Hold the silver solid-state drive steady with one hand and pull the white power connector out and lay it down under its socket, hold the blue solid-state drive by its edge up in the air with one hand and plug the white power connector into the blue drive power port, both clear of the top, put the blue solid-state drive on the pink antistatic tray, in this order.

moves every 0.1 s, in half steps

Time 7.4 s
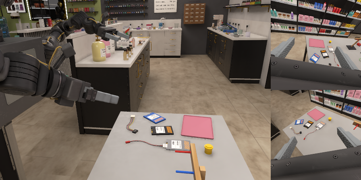C520 R478551386566546559568496427110e406550299 L485530535586531460459497409110e382521605

hold
Le508514503
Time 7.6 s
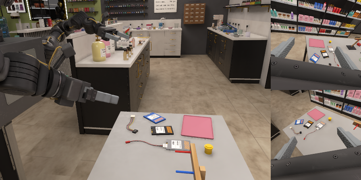C520 R478551386566546559568496427110e406550299 L485530535586531460459497409110e382521605

Le520532507
Le527540508
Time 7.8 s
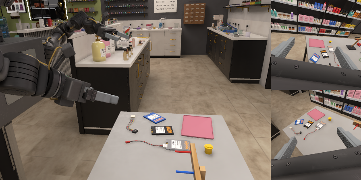C520 R478551386566546559568496427110e406550299 L485530535586531460459497409110e383524606

Le529540507
Le528536505
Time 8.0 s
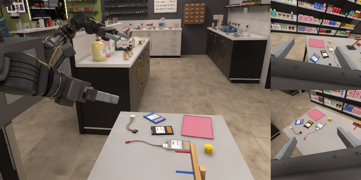C520 R478551386566546559568496427110e406550299 L485530535586531460459497409110e386528607

Le529534503
Le525528502
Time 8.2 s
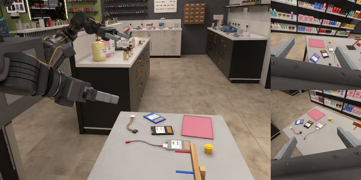C520 R478551386566546559568496427110e406550299 L485530535586531459458497409110e389532607

Le524524501
Le520518500
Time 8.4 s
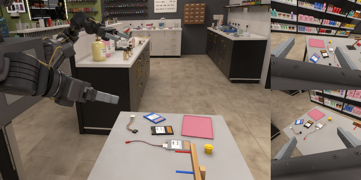C520 R478551386566546559568496427110e406550299 L485530535586531460459497409110e391534607

Le520518500
hold
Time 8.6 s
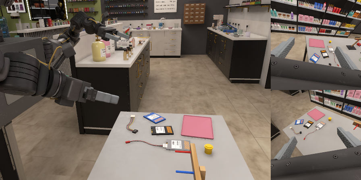C520 R478551386566546559568496427110e406550299 L485530535586531460459497409110e393536607

Le515510500
hold
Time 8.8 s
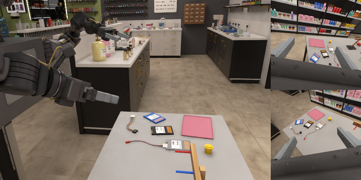C520 R478551386566546559568496427110e406550299 L485530535586531460459497409110e394537607

Le513512501
hold
